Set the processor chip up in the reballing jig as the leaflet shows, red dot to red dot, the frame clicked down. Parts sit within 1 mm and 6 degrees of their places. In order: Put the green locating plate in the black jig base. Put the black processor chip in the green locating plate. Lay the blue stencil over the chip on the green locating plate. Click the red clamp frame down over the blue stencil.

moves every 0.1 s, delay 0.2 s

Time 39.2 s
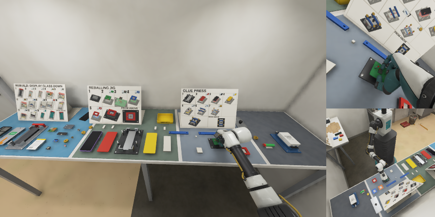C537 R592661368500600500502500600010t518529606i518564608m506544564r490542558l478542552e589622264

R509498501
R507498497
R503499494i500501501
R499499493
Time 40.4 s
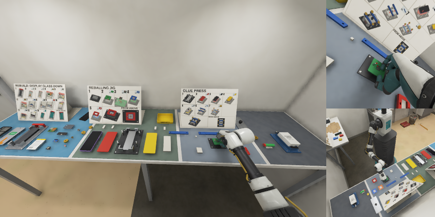C537 R594661366500600500502500600009t517530606i518563608m506544564r490542558l478542552e592621262

R497498499
R497492499
R498486499i500500501
R499481500i500501500m500499503r500500502l500499501
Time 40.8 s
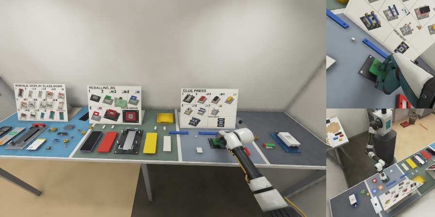C537 R593661366500600500502500600009t517530606i518563608m506544564r490542558l478542552e592621262

R500481500m500499506l500500503
R499486500m500500506r500499506l501498505
Rm500500506l500499503
Rm500500504r500499505
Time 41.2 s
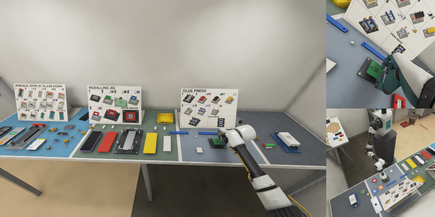C537 R593654366500600500502500600009t517530606i518564608m506543569r490542560l478541554e594619263

Rm500500503r500500502l500500502
Rr500500502
hold
Rl501500501
R500498499
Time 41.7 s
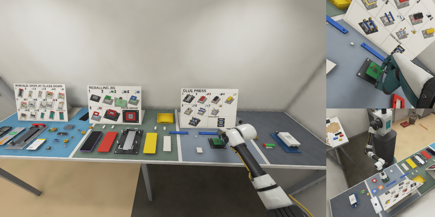C537 R593654366500600500502500600009t517530606i518564608m506543574r490541565l478540557e594619263

Rl500500501
Rl500499501
R499499499
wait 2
Rt500499501i499501502
Rt501493509i498509511
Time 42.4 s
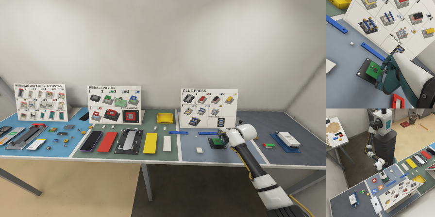C537 R593654366500600500502500600009t517530606i518564608m506544574r490541566l479539560e595619263

Rt501480517i497524517
Rt501467516i498533513
Rt500469508i500527505
Rt497478500
Ri501507499
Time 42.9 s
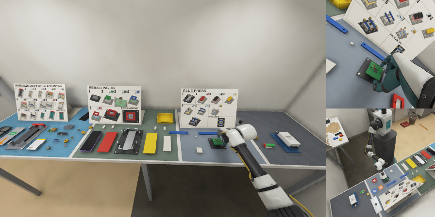C537 R593654366500600499502501600042t519510624i514589625m506544574r490541566l479539560e595619263

hold
Ri500502499
R503495501501500499500t499512501i499488501
R510488503501500497500t499516501
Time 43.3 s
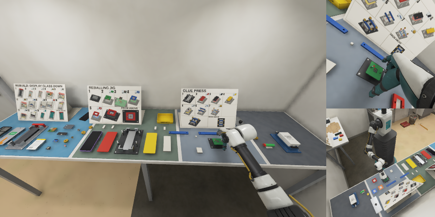C537 R593654366500600500502500600071t516489623i516605624m506544574r490541566l479539560e595619263

R522484508500500493500t500514500i500488500
R534485512500500489500t500505500i500497500
R544489515500501486500t500506500i500493500m500500499r500500499l500500499
R549492517500501484500t500504500i500495500m500500501r500499500l501500500
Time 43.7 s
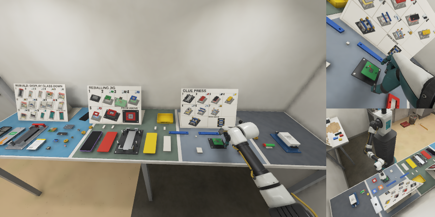C537 R598651368504600500502500600050t515503624i515592625m506544574r490541566l479539560e596617264

R549495518500501484500t500505500i500497500m500500499
R549498518500500484500t499500500m500500501l500500501
R549500517500500484500t499500500i500499500
R547502516500500484500i500499500r500501500
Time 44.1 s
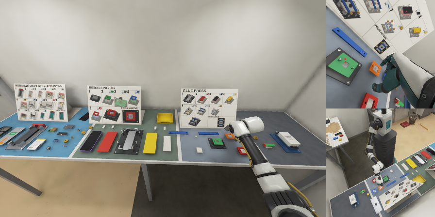C537 R615648374521598500503500600042t515508624i515586625m506544574r490540566l479539559e594614273

R539505513500500486500
R527506509500500490500
R515505505501500494500
R505502501501500497500
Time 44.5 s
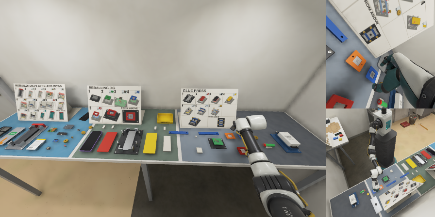C537 R637649381542591499503500600042t514508624i515585625m506544575r490540566l478539560e590610283

R500499499
hold
hold
hold
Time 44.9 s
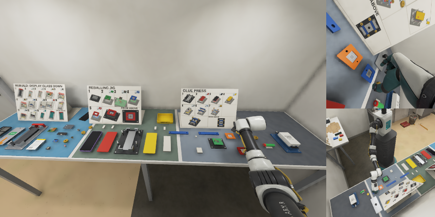C537 R641651383547588499503499600042t514508624i515585625m506544575r490541566l478539560e588609285

R499506499
R499514499
R499520499
R499518499
R499515498
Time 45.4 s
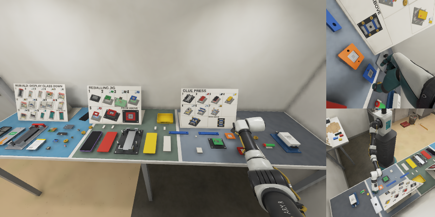C537 R641654383547588499503499600042t514508624i515585625m506544575r490541566l478539560e587609286

R499510498
R499504498
R498500498500499500500
hold
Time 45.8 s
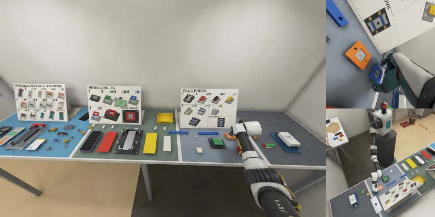C537 R641661383547588499503499600042t514508624i515585625m506544575r490541566l478539560e585609287

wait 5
R499497498
hold
hold
hold
Rt500505500i500495500
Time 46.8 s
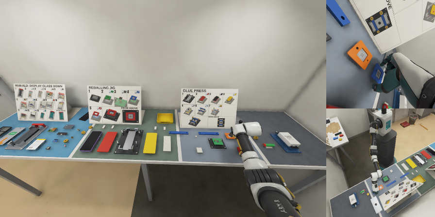C537 R641661383547588500502499600042t514508624i515585625m506544575r490541566l478539560e585610287

hold
Ri500495500
Rt500504500i500495500
Ri500495500
Rt501503500i500495500
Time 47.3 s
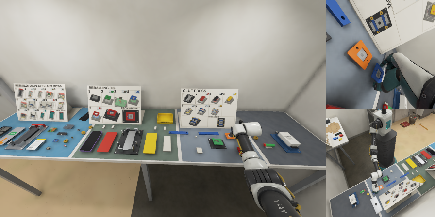C537 R641661383547588500502499600034t514513624i515580625m506544575r490541566l478539560e585610287

Rt501500500i500499500
Rt501504500i501495500m500500499r500500499l501500499
Rt500509499i501491499m500500497r500500497l501500497
Rt500510499i501490499
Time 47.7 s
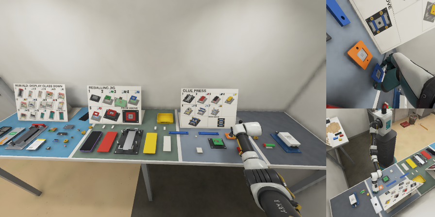C537 R641661383547588500502499600032t515514624i515577626m506544575r490541566l478539560e585610287

R498493498t500512499i501489498m500500497r500500497l501500497
R496484498m500500497r500500497l501500497
R488476496m500500497r500500497
R476471492m500500497r500500497l500500498
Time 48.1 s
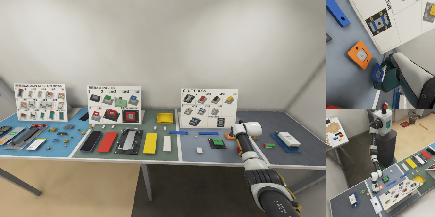C537 R641660383547588500502499600030t515515624i515576626m506544571r490540563l479539556e585610287

R463474488m500500497r500500497l500500498
R454478486
R449486486m500500497r500501498l500501498
R448490486
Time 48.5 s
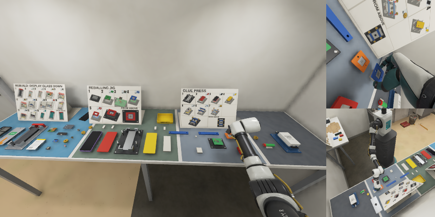C537 R630650380547588500502499600030t515515625i515575625m506544567r491540559l479539554e588614280

R448494485m500500497r499501498
R447498485
R449502486m500501498r499501499l500501499
R452506487
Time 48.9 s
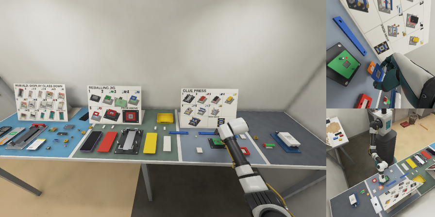C537 R610647374547588500502499600030t515515625i515575625m506544564r490541557l479540552e583621273

R462508489
R474511492r500502499l500501500
R486509496
hold
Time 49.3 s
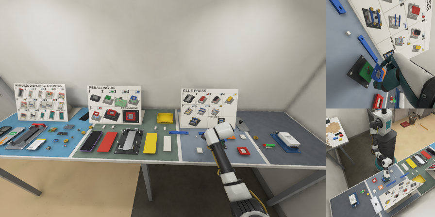C537 R593650369547588500502499600030t515515625i515575625m506545563r490542556l478541551e572629270

hold
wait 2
R499500500
R499503501500501499500
R499506500
